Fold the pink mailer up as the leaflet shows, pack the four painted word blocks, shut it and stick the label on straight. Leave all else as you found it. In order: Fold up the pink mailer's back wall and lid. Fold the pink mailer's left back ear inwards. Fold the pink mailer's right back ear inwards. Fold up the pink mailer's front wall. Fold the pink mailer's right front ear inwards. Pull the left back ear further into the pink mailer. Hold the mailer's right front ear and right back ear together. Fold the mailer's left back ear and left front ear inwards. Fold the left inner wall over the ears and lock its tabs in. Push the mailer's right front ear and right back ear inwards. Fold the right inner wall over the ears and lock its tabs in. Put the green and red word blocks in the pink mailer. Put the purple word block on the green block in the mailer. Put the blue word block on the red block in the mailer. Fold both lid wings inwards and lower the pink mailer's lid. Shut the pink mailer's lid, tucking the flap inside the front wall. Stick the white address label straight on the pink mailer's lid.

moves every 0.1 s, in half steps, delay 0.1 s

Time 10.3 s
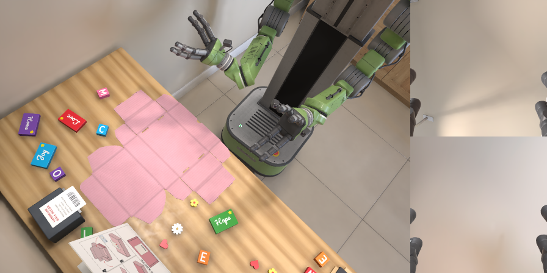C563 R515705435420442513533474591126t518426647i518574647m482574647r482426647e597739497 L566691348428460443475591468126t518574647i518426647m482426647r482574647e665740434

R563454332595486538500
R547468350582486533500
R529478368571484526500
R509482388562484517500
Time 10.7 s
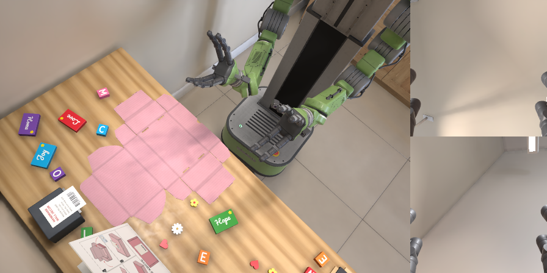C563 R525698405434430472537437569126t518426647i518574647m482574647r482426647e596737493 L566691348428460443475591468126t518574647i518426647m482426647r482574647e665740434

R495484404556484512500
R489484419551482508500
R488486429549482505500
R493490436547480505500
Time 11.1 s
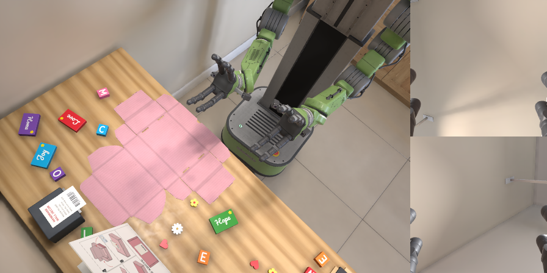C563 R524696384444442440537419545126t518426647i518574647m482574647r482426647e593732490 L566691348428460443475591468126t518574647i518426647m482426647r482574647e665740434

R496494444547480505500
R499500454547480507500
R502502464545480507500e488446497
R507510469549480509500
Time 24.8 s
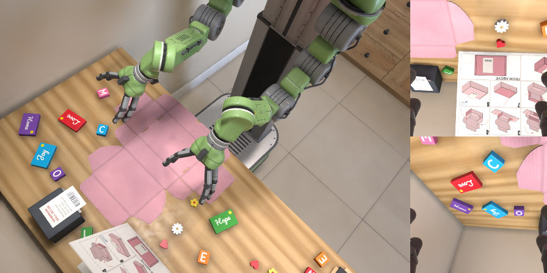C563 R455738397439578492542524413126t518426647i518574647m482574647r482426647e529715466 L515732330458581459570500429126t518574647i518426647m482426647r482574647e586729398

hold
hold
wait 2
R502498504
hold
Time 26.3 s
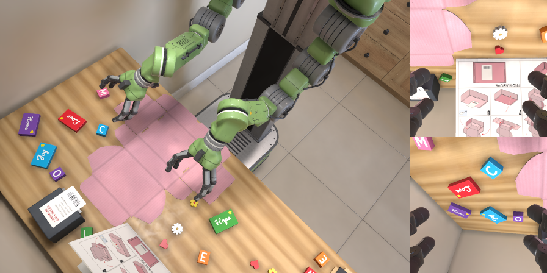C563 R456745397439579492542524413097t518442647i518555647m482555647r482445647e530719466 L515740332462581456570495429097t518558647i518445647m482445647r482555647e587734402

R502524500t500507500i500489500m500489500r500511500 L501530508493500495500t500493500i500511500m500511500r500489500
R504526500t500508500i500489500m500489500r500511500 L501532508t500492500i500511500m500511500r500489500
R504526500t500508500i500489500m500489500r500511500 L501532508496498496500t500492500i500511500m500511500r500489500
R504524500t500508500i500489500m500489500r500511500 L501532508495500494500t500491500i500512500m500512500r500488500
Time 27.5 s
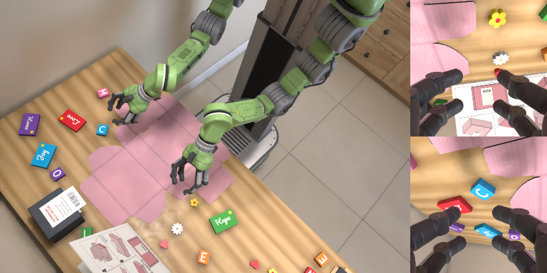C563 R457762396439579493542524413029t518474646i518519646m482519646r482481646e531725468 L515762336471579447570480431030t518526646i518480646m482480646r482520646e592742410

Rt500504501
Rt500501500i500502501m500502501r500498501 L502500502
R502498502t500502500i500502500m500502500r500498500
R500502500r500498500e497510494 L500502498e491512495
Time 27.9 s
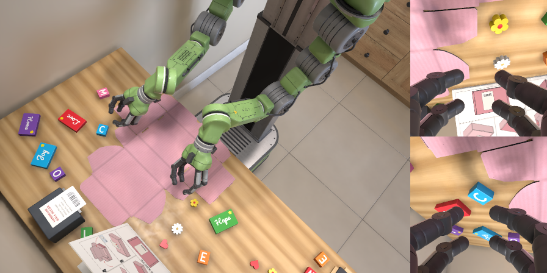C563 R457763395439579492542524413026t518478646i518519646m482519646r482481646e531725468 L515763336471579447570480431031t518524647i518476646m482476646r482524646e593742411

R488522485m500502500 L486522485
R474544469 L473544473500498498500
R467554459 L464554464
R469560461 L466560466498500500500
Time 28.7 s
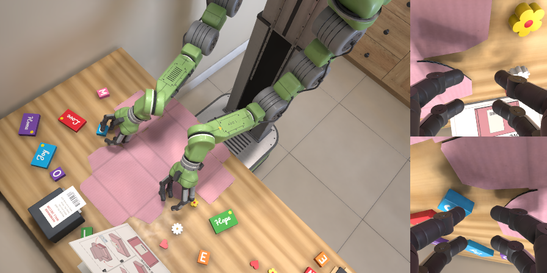C563 R449781385439579493542525413026t518479647i518520646m482521646r482479646e525727458 L506781327472579446570479432031t518524647i518476646m482476646r482524646e587744406

R526514513498500500500 L513514527
R550506529 L524508550
R559504544i500502501 L537506558i500497501
R558504552500502500500i500504502 L545506559500502498500i500495502
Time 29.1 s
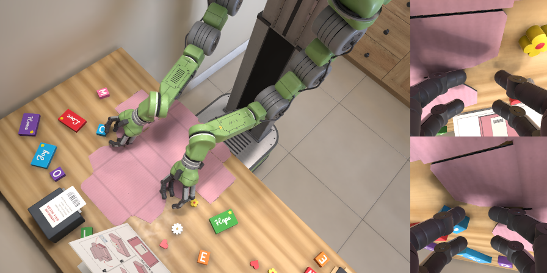C563 R457783390438578492542524412023t518479647i518518645m482521646r482479646e530730464 L510783335471579446570479432027t518524647i518480645m482476646r482524646e592746411

R554504554 L548504555i500494502
R550504551i500505502 L546506549502502498500i500493502
R539506542502502500500 L537506538i500493502
R527506529i500505501 L527506527i500493502
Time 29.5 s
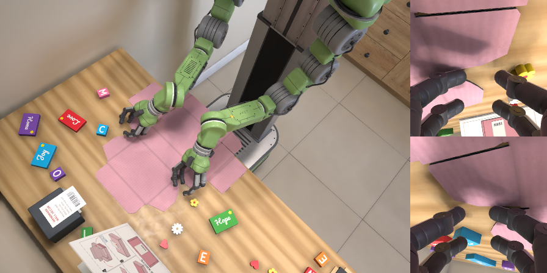C563 R467783400438578492541523412024t518479647i518519646m482521646r482479646e537733475 L519783345470579446569479431029t518524647i518479646m482476646r482524646e602749418

R516506516 L516506516i500492502
Ri500505501
Ri500506502 Li500491502
Li500491503
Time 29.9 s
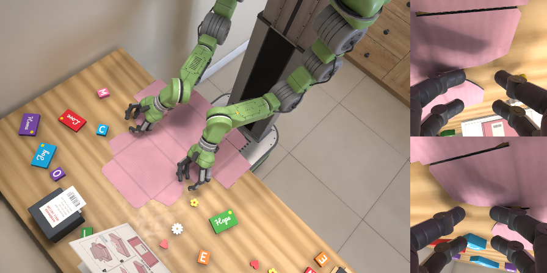C563 R468783401438578493540523411024t518479647i518519646m482521646r482479646e538733477 L521783346471579446569479431029t518524647i518479646m482476646r482524646e603749419

R502500504502500498500t500497500i500510502m500503500r500497500 L504502502500502500500i500490503
R505478507502498496500t500491500i500517501m500509500r500491500 L505486493
R513454509503496492500t500487500i500524500m500514500r500486500 L506466483502500498500t500502500i500488502m500498500r500502500
R543460509504494483500t500484500i500520499m500517500r500483500 L503454473508498497500i500493500
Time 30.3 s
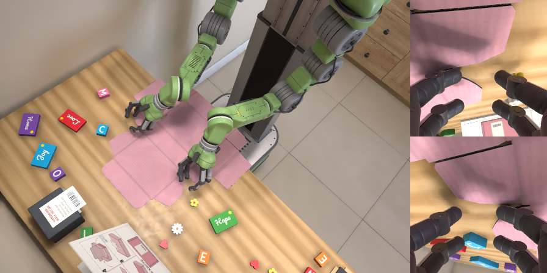C563 R470779402441580493542523412048t518470647i518534647m482529646r482471647e538732477 L521780345471580447569479431038t518524647i518470648m482476646r482524646e603749418

R576484510507490475500t500483500i500514499m500518500r500482500 L502456468515498494500i500502499m500498500r500502500
R594500510509488471500t500483500i500512500m500518500r500482500 L504466463521498492500i500506498
R598504509509488471500t500483500i500513500m500518500r500482500 L504472461521498492500
R597504507509490471500t500488500i500510500m500513500 L504476461521498492500
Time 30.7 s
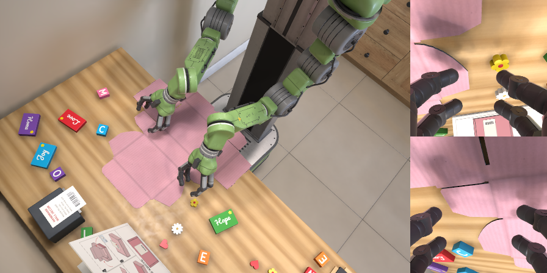C563 R490778404459591493554518418092t518446647i518554647m482553647r482446647e541729481 L522773336476588459569486429036t518526647i518473646m482474646r482526646e594744410

R595504507509490469500 L504478463521496492500
R596504509509488469500 L504478463521496492500
R596506509509488469500 L504478463521498492500
R596504509509488469500e506494501 L502478464521498492500
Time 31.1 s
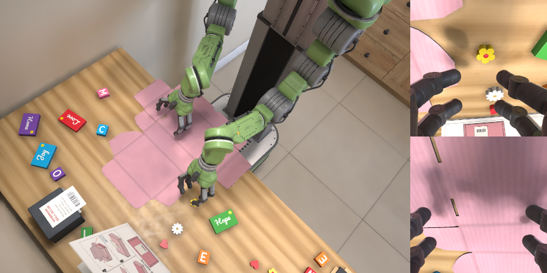C563 R508779405477597495562511423099t518442647i518558647m482558647r482443647e543726482 L523769330481594471570492429036t518526647i518473646m482474646r482526646e587736398

R596506509509488469500e504502500 L502478464521498492500
R593514508507490469500 L498482464521498490500
R583524507507490473500 L494484462521498490500
R551536506506494481500 L484490464519498488500
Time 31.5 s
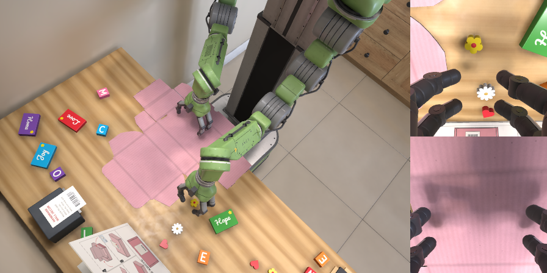C563 R527782407496600499569502428100t518442647i518558647m482558647r482443647e544726483 L522766322489598486570498429036t518526647i518473646m482474646r482526646e579725386

R521538504501498494500 L476494464517498486500
R507528505491500507500 L470496465517500486500
R505510506480500518500 L468498467515500486500
R505510509475500527500 L480498482507500491500
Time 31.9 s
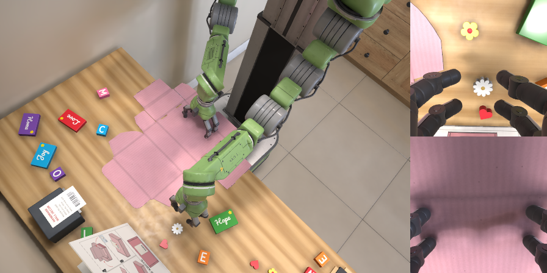C563 R530786407493600493570500429100t518442647i518557646m482558647r482442647e545729487 L517766314499600499571500429036t518526647i518473646m482474646r482526646e568708373

R505510509473500529500
R503512510473500527500i500501501
R503512510475500527500
R503514508475500527500r500499500
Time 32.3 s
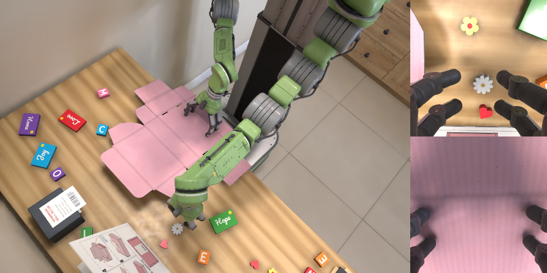C563 R530785408475593474570499429100t519442647i518558646m482558647r482442647e547732500 L516765314501600499571499429036t518526647i518473646m482474646r482526646e567705372

R503514506475500527500 L494500503t500503500i500498500m500497500r500503500
R498512504484500518500i500501501 L480498518t500509500i500492500m500491500r500509500e491506507
R496512502 L466500536t500512500i500489500m500489500r500511500e484510518
L459502545m500491500r500509500e480508522
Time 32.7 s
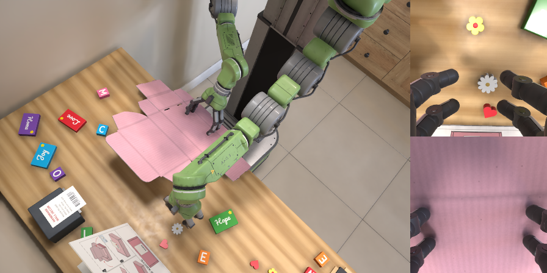C563 R531785408464586464570499429100t519442647i518558647m482558647r482442647e546734508 L511765319500600499571499429054t518536647i518465646m482465647r482535647e565707374

R494510499 L461500543t500504500e482502520
R485502490498500502500 L478500533
R475492479498500504500 L498500520i500498500
R468490469496500504500 L509500511
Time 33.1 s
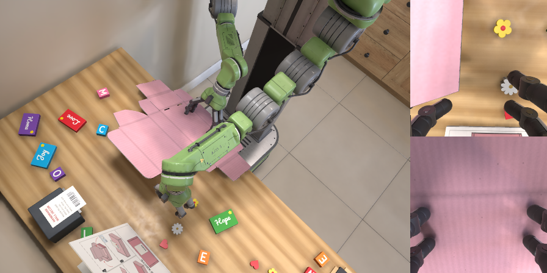C563 R529784407464586463570499429103t519441647i518560647m482558647r482441646e546734506 L508765325500600499571499429059t518538647i518463646m482462647r482538647e563708377

R466498468496500504500t499501500 L511502509
R466514470495500507500i500497501r500501500 L511502509
R469528473493500507500t498504501i500496501 L512496513
R480530486493500509500t499505501i500494501 L523472528496500504500i500499501
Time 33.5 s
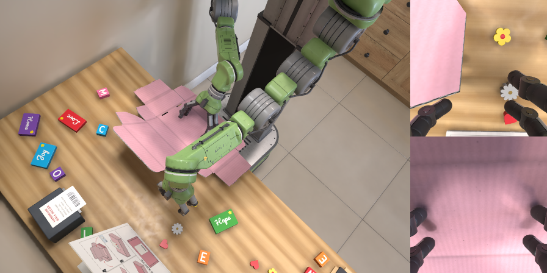C563 R524783401462584461570499429108t518439646i518562646m482558647r482442647e547735502 L510765327500600499571499429060t518538647i518462646m482462647r482538647e565711379

R492520499491500511500i500496501m500499500r500502500 L539446542493500507500
R501516508489500511500t501508501i500491502m500493501r500508501 L552434552491502509500
R503516510489500513500t501511501i500485502m500488501r500513501 L557434556491502509500
R503516510491500511500r500510501 L559442560495500507500i500501500
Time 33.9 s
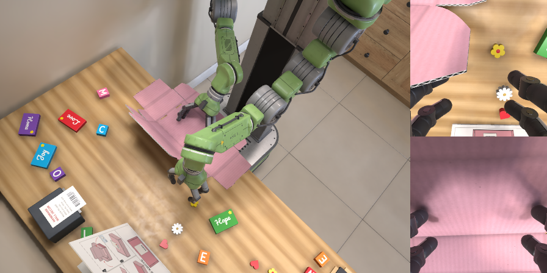C563 R523784400456578455570499429107t517440646i518563646m482552647r482449647e547736505 L519753336493599492571499429061t518538647i518461647m482462647r482538647e576718390

R503516510491500511500t501508501i500487502m500496500r500503500 L561452561496500504500
R503516510491500511500t501505501i500490502m500503500r500497500 L566466565498500502500
R503516510493500511500t502503501i500492502m500505500r500494500 L564476563i500500499
R503516510497500506500i500494501m500506500r500494500 L541488542502500500500
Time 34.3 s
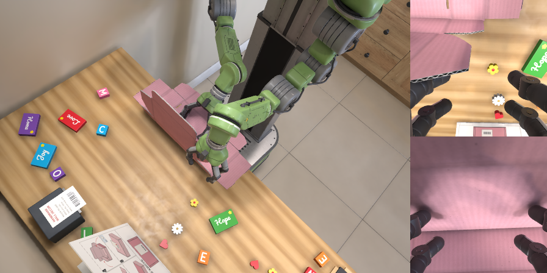C563 R524783401450570449570499429101t517443646i518560646m482551648r482449648e546737508 L534745350490599489571499430059t518538647i518463647m482462647r482538647e589719402

Rt502502500i500495501r500495499 L516496514
Rt502501500m500503499
Rm500503499r500497499
Ri500497501r500498500 Li500499500
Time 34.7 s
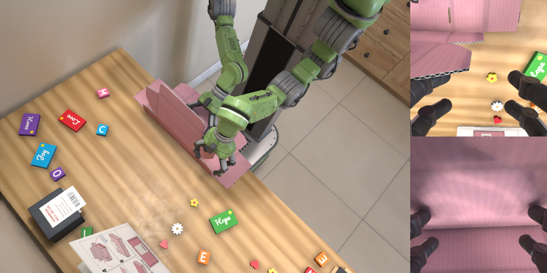C563 R524783401450570449570499429102t517442646i518560646m482555647r482445647e545737509 L534745351490599490571500430060t518538647i518462646m482462647r482538647e591718403

hold
R499516508500500502500t502501501m500501500r500499500 L516500518
R501516510497500506500 L543502543
R503516510497500506500m500501500e497506508 L556514566502500498500e561502559
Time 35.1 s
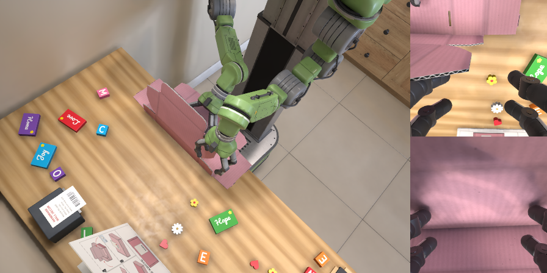C563 R524783401449568448570499429102t517442647i518560646m482556647r482444647e545737510 L538745355490599490571500430060t518538647i518462646m482462647r482538647e594719407

R503516510498500504500 L551534577504500496500
L526556573507502491500
L499574566511502489500
L472580552513500488500
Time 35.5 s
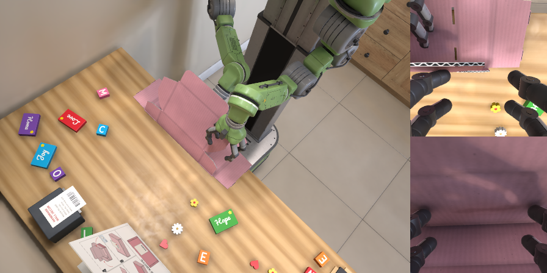C563 R524783401447566447570499429102t517442647i518560646m482557647r482443647e545738510 L544757371496600495571499429059t518538647i518463646m482462647r482538647e603722417

L452580536511500489500
R499516506 L436576521507500493500
L427572514i500498501
L437562511
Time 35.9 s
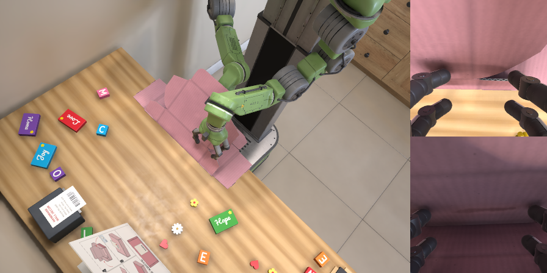C563 R524783401447566447570499429102t517442647i518560646m482557647r482443647e545738510 L532771375501600500571499429059t518538647i518463646m482462647r482538647e595727414

L461550510
L483536510
L497524506
L509504495i500496501
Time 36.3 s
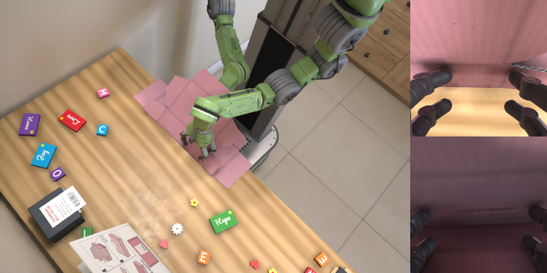C563 R524783401447566447570499429102t517442647i518560646m482557647r482443647e545738510 L526777376500600499571499429058t518539646i518465646m482462647r482538647e592729413

L523476475i500494501
L540448459
L554432458496500502500
L556430457496500502500i500501500
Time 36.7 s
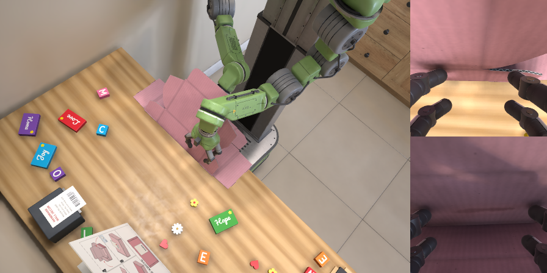C563 R524783401447566447570499429102t517442647i518560646m482557647r482443647e545738510 L533768370499600499571500429063t518538647i518459647m482462647r482538647e595726413

L545430455494500505500i500502500
L526426447493500507500i500503500
L505426441491500507500
L494434432491500507500
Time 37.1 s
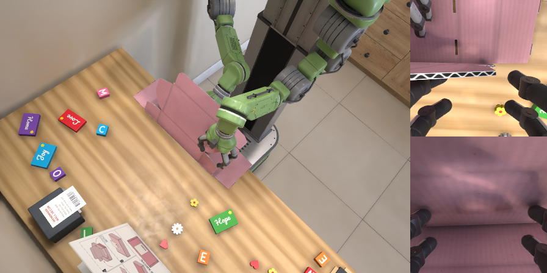C563 R524783401447566447570499429102t517442647i518560646m482557647r482443647e545738510 L539753359494600494571500430061t518538647i518461647m482462647r482538647e596719410

L493446422491500507500i500502500
L496460414
L498468408496500502500
R499510506e500504502 L502490425500494500500t500494500i500505500m500506500r500494500e481478454
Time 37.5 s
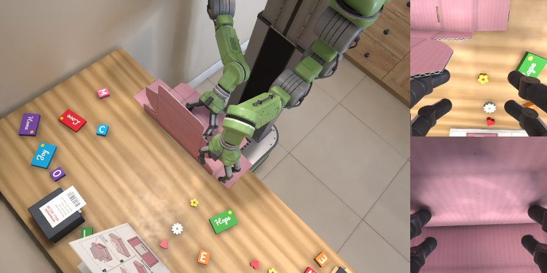C563 R524783401447566447570499429102t517442647i518560646m482557647r482443647e545738510 L538744341491599491571500429060t518538647i518462647m482462647r482538647e591714399

R499496506e500506502 L506522463502482498500t500489500i500511500m500511500r500489500e496496480
R494490505507500493500t501510500i500486501m500487500r500513500 L509546493504474498500t500497499i500505499m500505499r500495499
R488488503516502484500t501520499i500473500m500473499r500527499 L512552503504470498500t500489497i500518496m500517496r500483496
R486490502524500477500t500527497i500462496m500462495r500538495 L514552502504468498500t500496500i500504500m500503500r500497500
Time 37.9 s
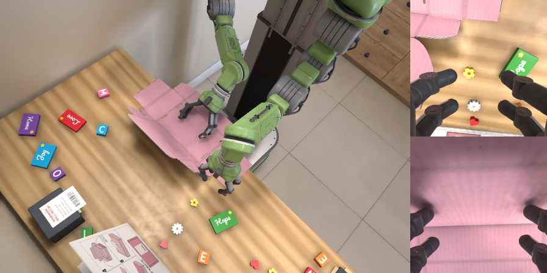C563 R523782402451572451570500429077t518453647i518546647m482544647r482456647e546738509 L540751336494600493581500442040t518529646i518472646m482473645r482528645e590715396

R486492500527500473500t500493500i500502500m500504500r500496500 L514554500506468495500t500495500i500507499m500507499r500493499
R486494498527500473500t500489501i500514500 L512554499507470495500t500487497i500518495m500518495r500482495
R483494496527500473500t500494500i500513500m500515501r500485501 L512552499506470497500t500501501i500498501m500498501r500502501
R484494498529500473500t500499499i500507499m500508499r500492499 L512552501506470497500
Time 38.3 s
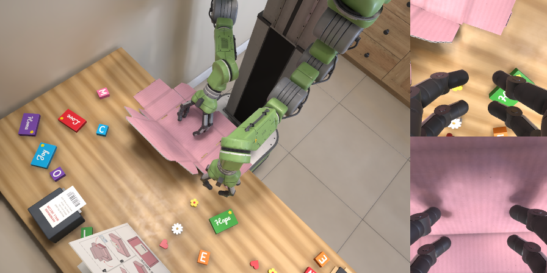C563 R520781402467588466570500429075t519453647i518544647m482544647r482456647e547735499 L542762336498600497592500462017t518518644i518486644m482485643r482515643e591718396

R484492498529500473500i500504500r500496500 L512552503506470497500
R484494500527500473500m500503500 L510540501504476498500i500495501
R484496500527502473500 L506520501502488498500
R484496498527502473500
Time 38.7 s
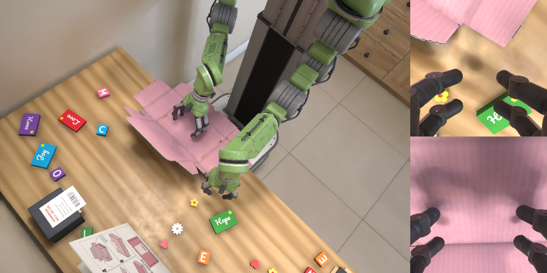C563 R517781402485598485570500429080t519452646i518548647m482548646r482452647e544730485 L544771336501600500597499477035t518526647i518475647m482475646r482525646e591720396

R484494498527500473500 L500498502500500500500
R488494499522500477500
R494496501511500489500
L502498504
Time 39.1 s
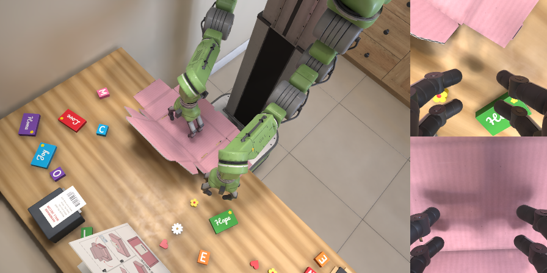C563 R515780401500600500570500429080t519452646i518548647m482548647r482452647e539725475 L544771336501600500597499477035t518526647i518475647m482474646r482526646e591720396

hold
hold
hold
hold
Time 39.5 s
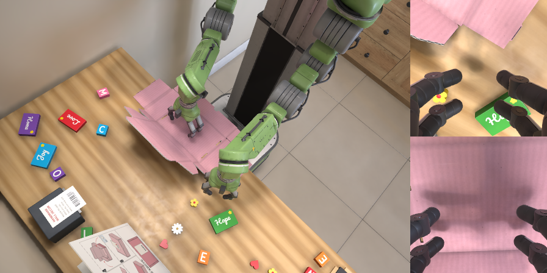C563 R515780402500600500570500429080t519452646i518548647m482548647r482452647e539725475 L544771336501600500597499477035t518526647i518475647m482474646r482526646e591720396

R498500500
hold
R500500502
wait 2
R503524506500498500500e500504502 L498514504500498500500
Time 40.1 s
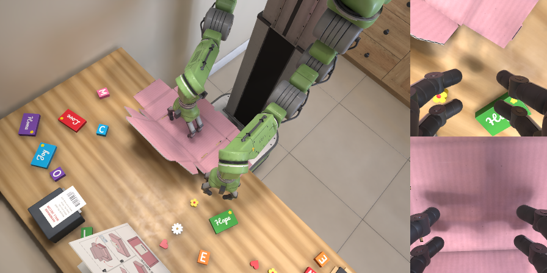C563 R515780401500600500570500429080t519452646i518548647m482548647r482452647e539725474 L544771336501600500597499477035t518526647i518475647m482474646r482526646e591720396

R503546508e503508506 L497530506500496500500
R503548506500498500500e502514504 L497536506502496500500
R502532502 L497536506502496502500
R503536506 L497536506500496502500
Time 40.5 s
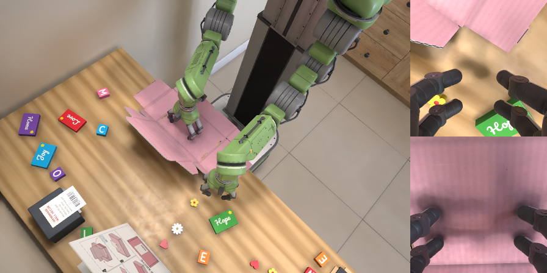C563 R515786402500600499571499430079t519452646i518547646m482547646r482450646e540726475 L544778337500600501598500480035t518526647i518475647m482474646r482526646e591723396

R501542506r500502501 L493538507500496500500
R501544506m500502500r500503501 L479530514502498500500
Rt500500501m500502501 L475520527504502500500
Ri500502502m500503501r500504502 L493512543508514499500
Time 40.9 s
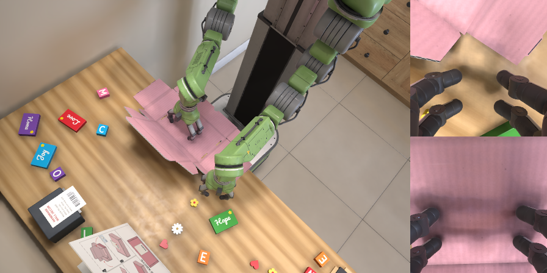C563 R515786401499600498571499430079t519451646i518547645m482546646r482449645e539727475 L542783340500600502598500482035t518526647i518475647m482474646r482526646e591725397

Rt500501501i500503502r500505502 L518508554510528497500
L528502565506538497500
Ri500503502m500504501r500506502 L527502575502540498500
L515502579500540500500i500499500
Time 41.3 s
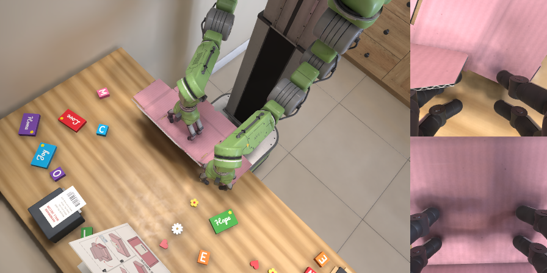C563 R515786401499600499571500430079t519452646i518547646m482546646r482449646e539726475 L546784353502600505592500462035t518526647i518475647m482474646r482526646e597728407

Ri500504503r500507502 L503504578498538500500
Rm500506501r500508502 L476498571492538503500
Rt499502501i500505503r500509502 L465498560490536503500
Ri500506502m500506501r500509502 L452496542494528503500
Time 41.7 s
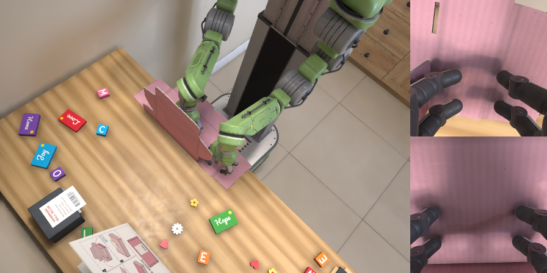C563 R515786401500600498571499429079t519452647i518547646m482547647r482450646e539726474 L545784368500600501579500439036t518526647i518474647m482475646r482526646e603731416

R503546508 L450494524500518500500
Rm500502500 L467496508
Rr500509502 L490500497500502500500m500499501
Rt499500500 L524498483498502502500m500498501
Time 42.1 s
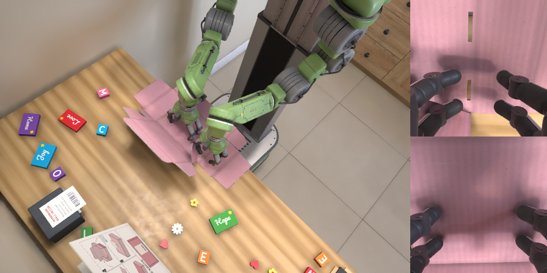C563 R515786401499600499571499429079t519453647i518547647m482550647r482451647e539726475 L538782374500600500572500430036t518526647i518474647m482475646r482526646e600730416

Rm500501499r500509501 L551492470495500507500
Ri500505501 L564490463495500507500
R503540508m500500499 L563490467494500505500t500503500i500498500m500497500r500503500
R500506520m500498500r500509501 L544490495498500500500t500508500i500492500m500492499r500509500
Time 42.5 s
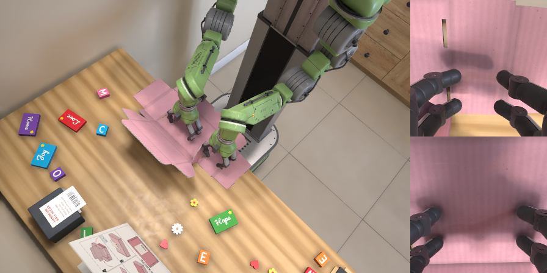C563 R515786402499600499571499429079t518453647i518548646m482551646r482451646e539726474 L548780368495600496571501430036t518526647i518474647m482473647r482526646e609732420

R494472535t499499499 L523488528504500496500t500513500i500487500m500487499r500514500
R472452556t500499499i500502501m500498500 L508484549505500493500t500516500i500483500m500484500r500517500
R452448572i500497500r500497500 L500484556505500493500t500514500i500485500m500485500r500515500
R441460585i500496499m500499500r500494499 L486490554505500493500r500509500
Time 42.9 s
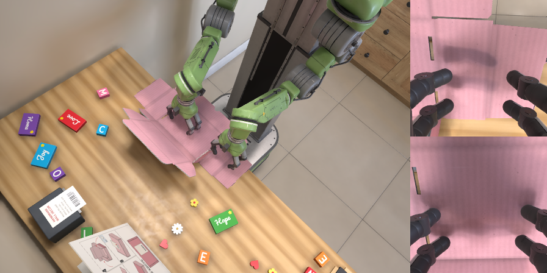C563 R511780409500600500571500430085t518452646i518553648m482549646r482459647e540724482 L553778373497600498571500430067t518542647i518459647m482459647r482541647e613729424

R437464584i500496499r500493499 L471496548
R432468578502504500500 L460500539
R428472573502510500500 L455502531
R421476563502520500500 L455504531
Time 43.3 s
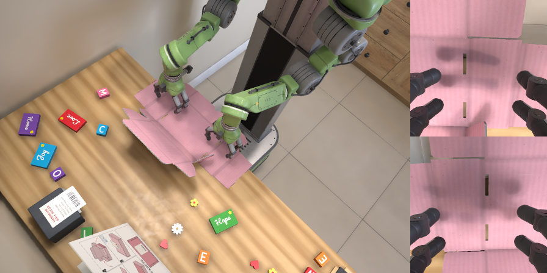C563 R495772428501600499569499427080t518452646i518548647m482548646r482452646e541722489 L545777384500600500571500430079t518548647i518452647m482452647r482547647e610727423

R413478552502530502500e490490497 L455504533e477506493
R412480538502534502500 L455502533
R412486520502536502500 L455502531
R414494488500538502500 L455504529
